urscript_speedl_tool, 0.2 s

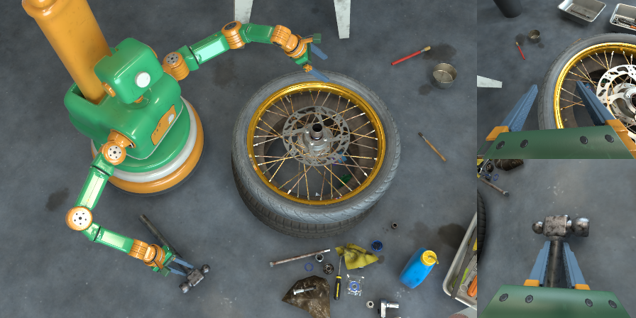R -292 1769 385, 54 84 -10, -69 37 -63, 25. L 190 1488 988, 64 76 -2, 0 -2 -100, 80. Camera 1822, -6 91 41, 100 6 0

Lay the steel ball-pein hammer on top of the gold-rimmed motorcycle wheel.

speedl(in_tool([0.057, -0.129, -0.136, 0.08, 0.00, -0.10]), a=5) # right
rq_move(255) # right
speedl(in_tool([0.000, 0.000, 0.000, 0.00, 0.00, 0.00]), a=5) # left
rq_move(0) # left
